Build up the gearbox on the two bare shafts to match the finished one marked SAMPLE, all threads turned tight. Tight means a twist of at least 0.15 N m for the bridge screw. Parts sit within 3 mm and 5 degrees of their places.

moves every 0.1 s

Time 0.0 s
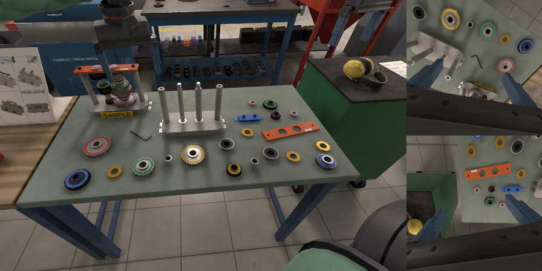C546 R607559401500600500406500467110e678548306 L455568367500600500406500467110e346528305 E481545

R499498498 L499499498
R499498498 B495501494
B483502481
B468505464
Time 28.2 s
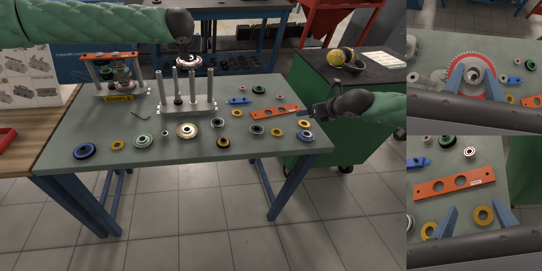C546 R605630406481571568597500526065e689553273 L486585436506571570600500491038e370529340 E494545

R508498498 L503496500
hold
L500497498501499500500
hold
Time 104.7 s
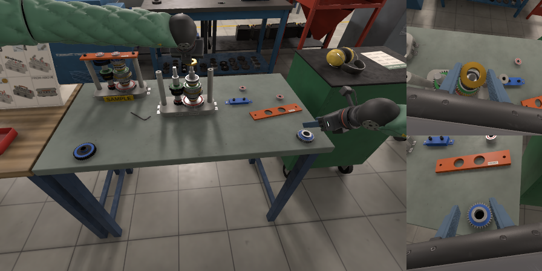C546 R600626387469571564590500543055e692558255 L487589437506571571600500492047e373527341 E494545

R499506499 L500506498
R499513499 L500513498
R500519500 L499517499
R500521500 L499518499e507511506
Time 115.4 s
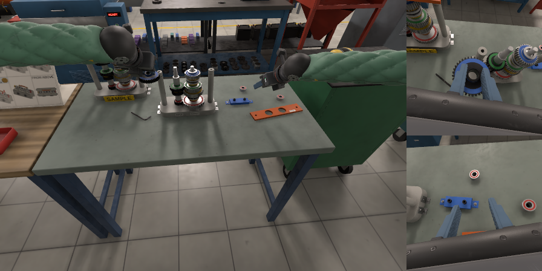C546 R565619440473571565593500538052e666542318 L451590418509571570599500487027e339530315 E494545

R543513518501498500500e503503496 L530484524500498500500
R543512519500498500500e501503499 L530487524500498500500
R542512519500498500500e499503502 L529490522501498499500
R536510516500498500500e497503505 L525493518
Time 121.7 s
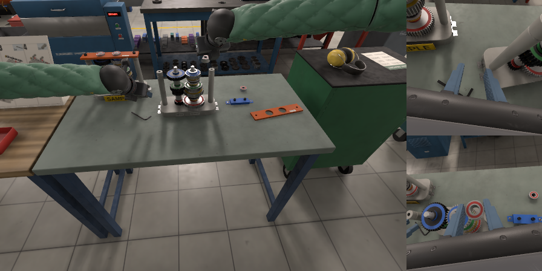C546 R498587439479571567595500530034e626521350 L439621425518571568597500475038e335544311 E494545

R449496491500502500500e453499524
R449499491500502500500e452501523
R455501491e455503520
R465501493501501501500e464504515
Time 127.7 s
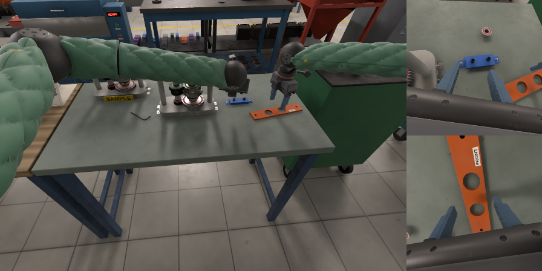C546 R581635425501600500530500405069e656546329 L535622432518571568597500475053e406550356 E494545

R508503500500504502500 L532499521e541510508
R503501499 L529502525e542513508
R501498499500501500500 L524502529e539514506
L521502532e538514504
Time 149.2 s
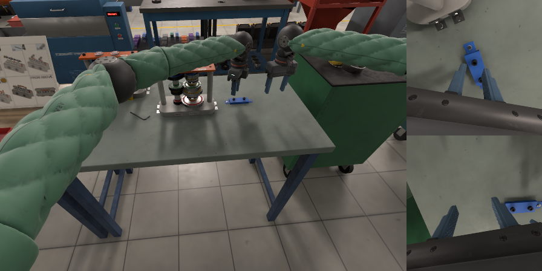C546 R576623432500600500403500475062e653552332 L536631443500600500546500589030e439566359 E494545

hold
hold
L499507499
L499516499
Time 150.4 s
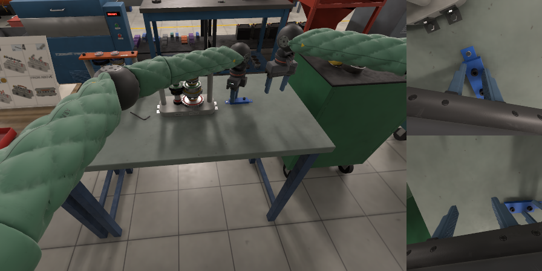C546 R576622432500600500403500475062e653552332 L535642444500600500546500589030e441572359 E494545

hold
hold
hold
hold
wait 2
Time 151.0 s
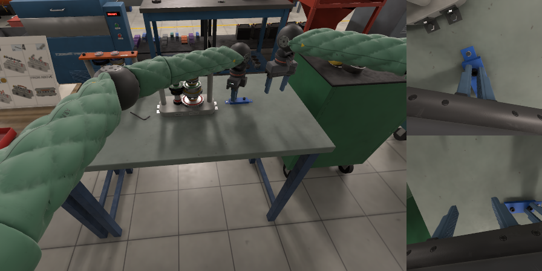C546 R576623432500600500403500475062e653552332 L535642444500600500546500589012e441572359 E494545

L499491498
L499483498
L499479499
L499479499500499500500
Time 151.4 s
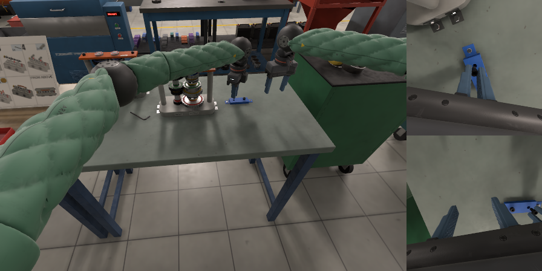C546 R576622432500600500403500475062e653552332 L535636443500600500546500589012e440569359 E494545

L499471499500497500500
L498463498500495500500
L497454498500493500500
L497450498500491500500
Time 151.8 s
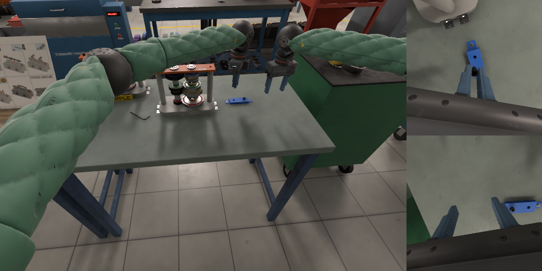C546 R576623432500600500403500475062e653552332 L535619443500600500538500593012e438561360 E494545

L497446498500491500500
L495447498500491500500
L489448497500490500500
L480451496500489500500
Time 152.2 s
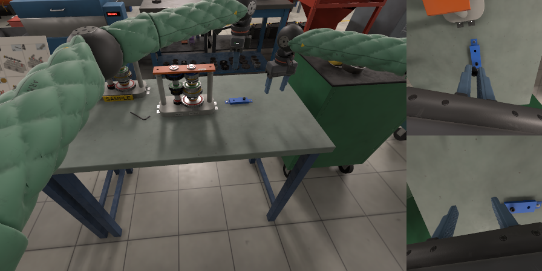C546 R576623432500600500403500475062e653552332 L532598443500600500524500597012e435550360 E494545

L468460494500488500500
L459469492500488500500
L453481492499489500500
L449490491499490500500
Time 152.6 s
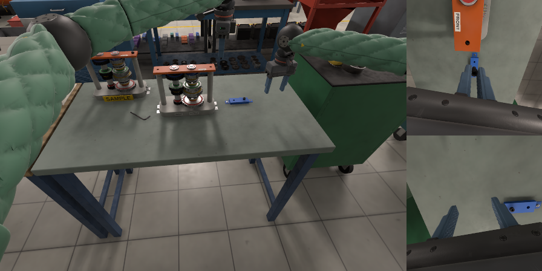C546 R576622432500600500403500475062e654552332 L514586440500600500507500600012e419543358 E494545

L448496491500491500500
L449498491500491500500
L449499491499491500500
L449499491499491500500
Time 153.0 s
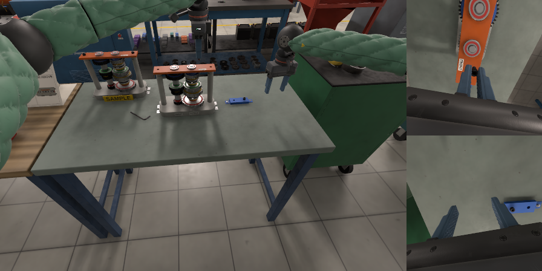C546 R576622432500600500403500475062e654552332 L492586437500600500493500600012e399544354 E494545

L448499490500491500500
L448499490500491500500
L448499491499490500500
L449500491499490500500
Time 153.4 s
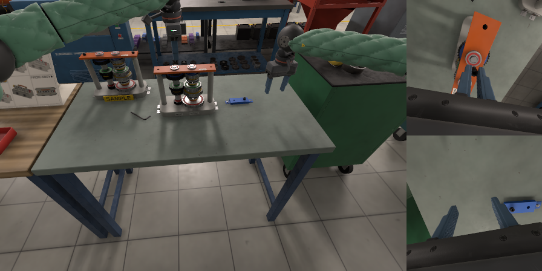C546 R577622432500600500403500475062e654552332 L470586433500600500478500598012e380545347 E494545

L454502492500491500500
L463504493500493500500
L473505495500496500500
L483506496500498500500
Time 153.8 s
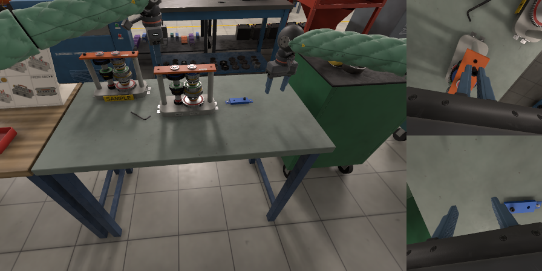C546 R577622433500600500403500475062e655552332 L456589431500600500470500595012e368547340 E494545

L492504498
L497501499500499501500
hold
L499498498
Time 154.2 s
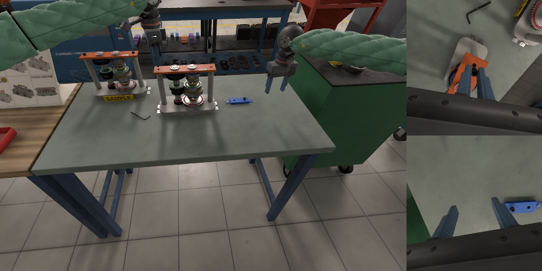C546 R577623432500600500403500475062e654552332 L455590431499600500469500595012e367547340 E494545

hold
hold
L499502499
L499505499500500499500
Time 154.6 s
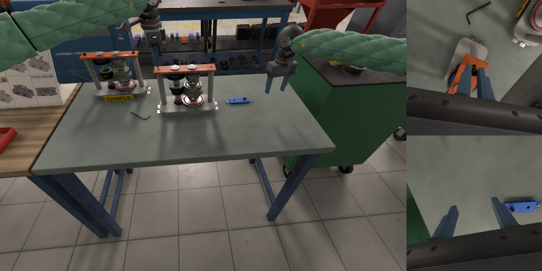C546 R577622433500600500403500475062e654552332 L455591431500600500469500595012e367547340 E494545

L499506499
L499506499
L499506498
L499505498
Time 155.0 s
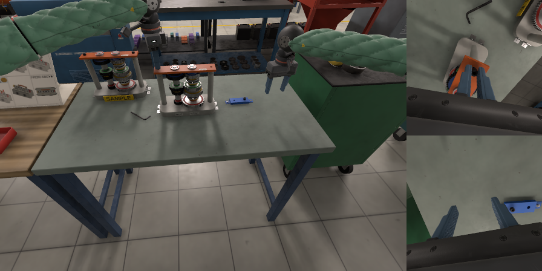C546 R577623432500600500403500475062e654552332 L455594431500600500469500595012e366549339 E494545

L499502499
L499500499
hold
hold
R492501502500499500468
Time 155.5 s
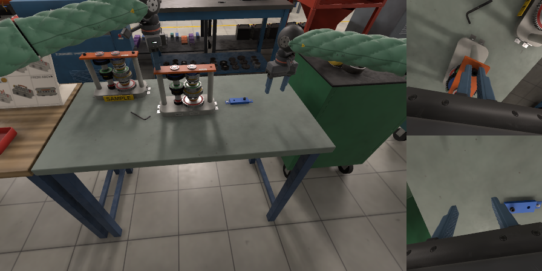C546 R577623433500600500403500475062e654552332 L455595431500600500469500595012e366550340 E494545

R483504506
R472507510500498499500
R465509514500498499500
R461510515500497500500e463505531
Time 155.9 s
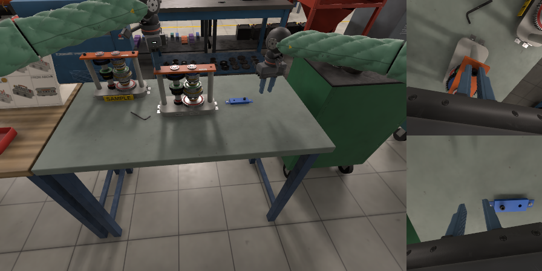C546 R566626437500600500404500473030e646554340 L455595431500600500469500595012e366550340 E494545

R463509515e464505528
R467507513501498500500e466508525
R474506510501498500500
R481503507
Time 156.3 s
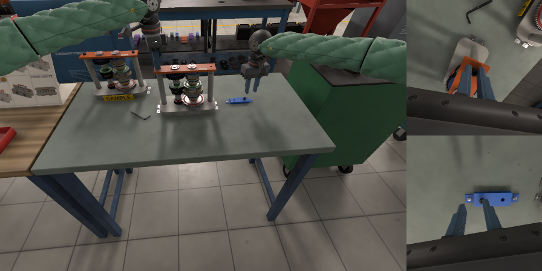C546 R553630443500600500405500469030e635554348 L455594431500600500469500595012e367550339 E494545

R487502504500499500500
R493500502
hold
hold
hold
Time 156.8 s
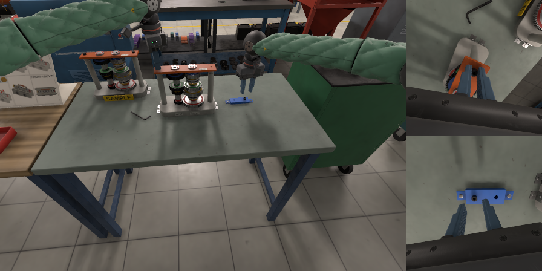C546 R549631445500600500405500469030e632555350 L455594431500600500469500595012e367550339 E494545

R499507499
R499516499
R499520499
R499517499
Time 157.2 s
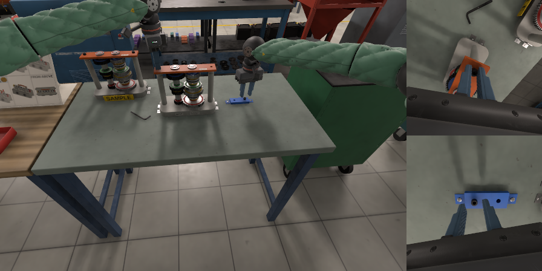C546 R549637445500600500405500469030e632558350 L455594431500600500469500595012e367550339 E494545

R499512499
R499507499
R499502499
hold
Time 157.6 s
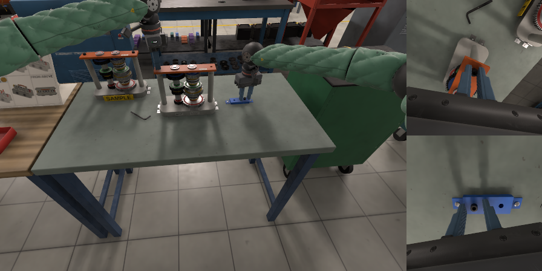C546 R549642445500600500405500469030e631560350 L455594431500600500469500595012e367550339 E494545

hold
R499498499500500500470
hold
hold
hold
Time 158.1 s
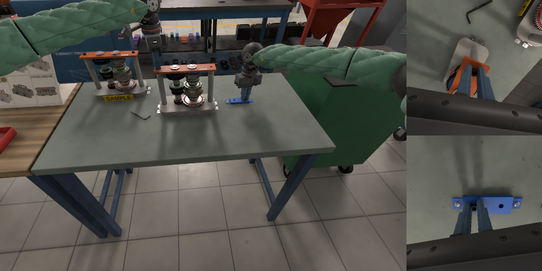C546 R549642445500600500405500469012e631560351 L455594431500600500469500595012e367550339 E494545

hold
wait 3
R500490499
R500483499
R498479499
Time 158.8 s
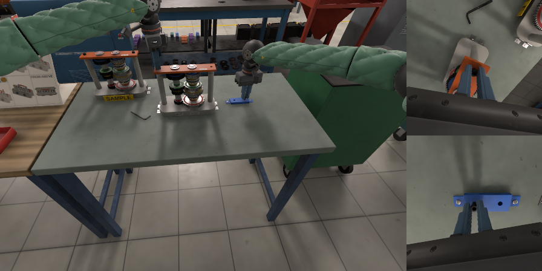C546 R549639445500600500405500469012e632559350 L455594431500600500469500595012e367550339 E494545

R496478498
R489472497500498500500
R483466495500496500500
R476460494500495500500
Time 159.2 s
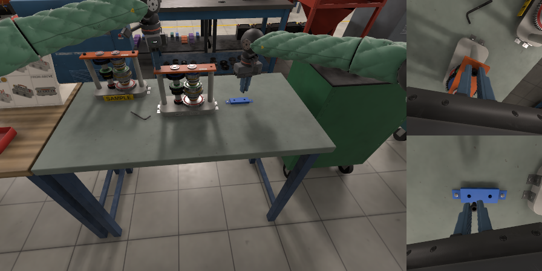C546 R545627444500600500406500466012e631554351 L455594431500600500469500595012e366550339 E494545

R473457493500495499500
R471454493500495499500e478480512
R471453492500494500500
R471455492500494500500
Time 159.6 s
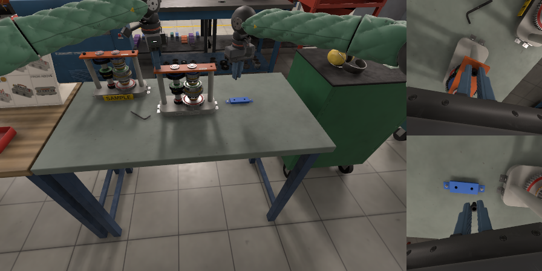C546 R534608441500600500409500458012e626545354 L455594431500600500469500595012e367549339 E494545

R469456492500494500500
R467461492500493500500
R463465491500493500500
R464477491499495500500
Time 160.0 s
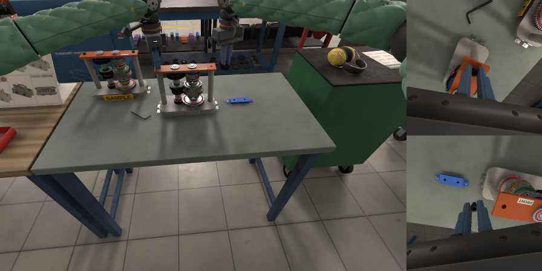C546 R520592438500600500414500450012e618538357 L455594431500600500469500595012e367549339 E494545

R466487492500496500500
R475496494500497500500e476500511
R484500495500498500500
R492500497
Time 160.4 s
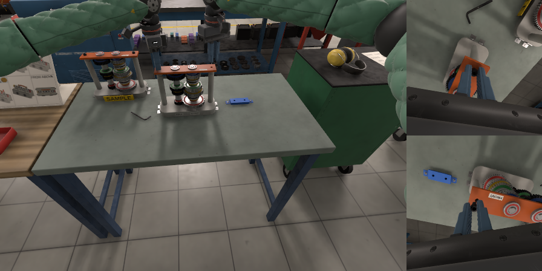C546 R508590436500600500416500446012e611537360 L455595431501600500469500595012e367550339 E494545

R498500498
R500498499
hold
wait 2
R500502499
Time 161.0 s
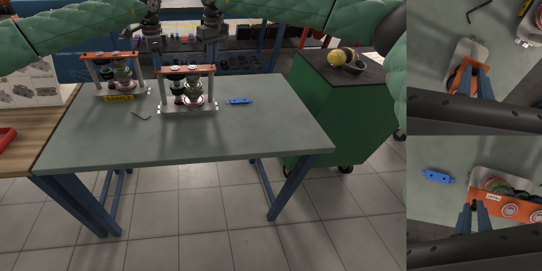C546 R508591436500600500416500445012e610537360 L455595431501600500469500595012e367550339 E494545

R500505499
R499506499
R499505499
R499506499
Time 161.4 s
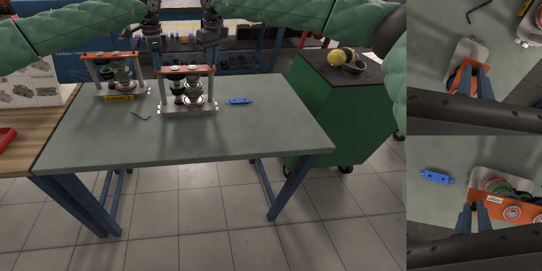C546 R508594436500600500416500445012e610538361 L455595431501600500469500595012e367550339 E494545

R500505498
R500503498
R500500499
hold
hold
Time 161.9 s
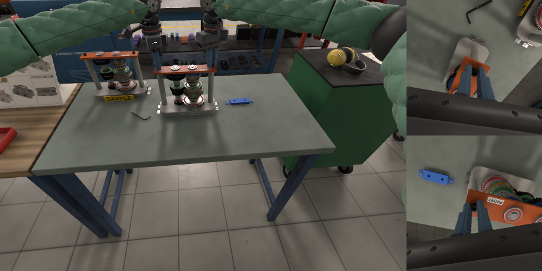C546 R508595436500600500416500445012e610539361 L455595431501600500469500595012e367550339 E494545

R500499499500523500500 L499499499500523500500
R500499499500546500500 L499499499500546500500
R500499499500554500500e492499503 L499499499501555500500
R501499499500556500500 L499499499501557500500
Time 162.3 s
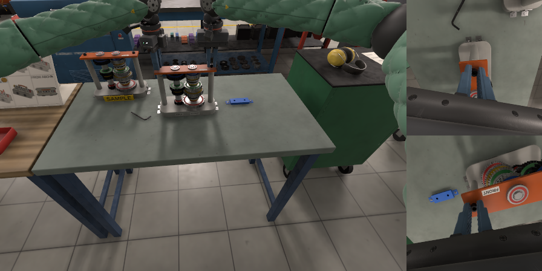C546 R508595436500600500400500497012e610538360 L455595431501600500523500597012e367550339 E494545

R501499499500555500500 L499499498500555500500
R501499499500555500500 L499499498500555501500
R501499499500556500500e492498503 L499498498500556501500
R501499499500555500500 L499498498500556500500
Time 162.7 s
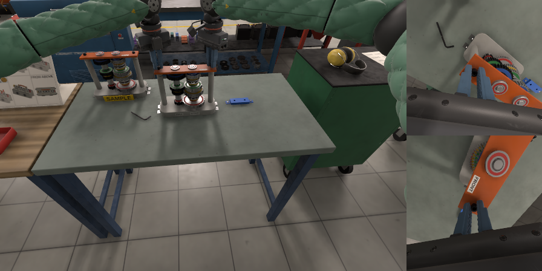C546 R508595436500600500438500578012e610536360 L455595431500600500592500540012e367550339 E494545

R501499499500556499500 L498498497500556500500
R501499498500557499500 L498498497500557500500
R501499498500556500500 L498498497500556500500
R501499498500555499500e492500503 L498498497500555500500
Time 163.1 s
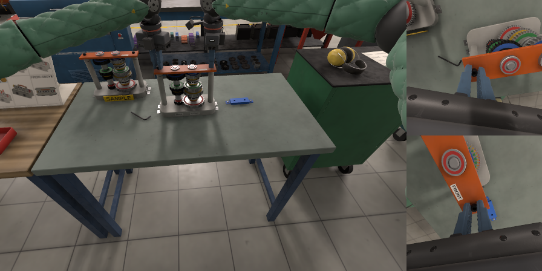C546 R507595435499600500517500599012e610534360 L456595431501600500591500458012e367551339 E494545

R502499498500556499500 L497498497500556501500
R501499498500555499500e491498503 L497498497500556501500
R501498498500555499500 L497498498499556501500
R501498498500556500500 L496498498500556501500e506501504
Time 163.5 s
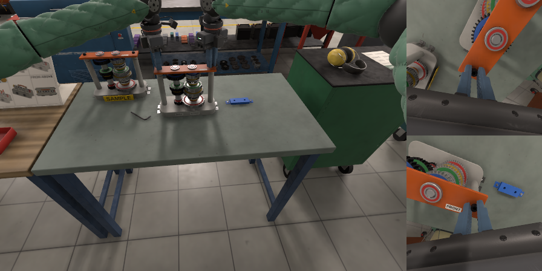C546 R508595436500600500584500555012e610531359 L456595431500600500531500405012e367551339 E494545

R501498498499555500500 L496498498500555501500e506500503
R501498498499556499500 L496498498500557501500e506501504
R501498498499556499500 L496498499500557501500
R501498498500557499500 L496498499500557501500
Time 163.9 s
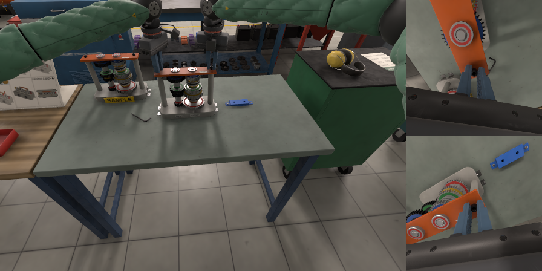C546 R508598436499600500599501484012e609530359 L456597430501600500458500409012e367553339 E494545

R501498498500556499500 L496498499500555501500
R500498498499555500500 L496498499500555501500
R500498498499555500500e490497501 L496498500501556501500
R500498498500555500500 L497498500501555500500e505503503
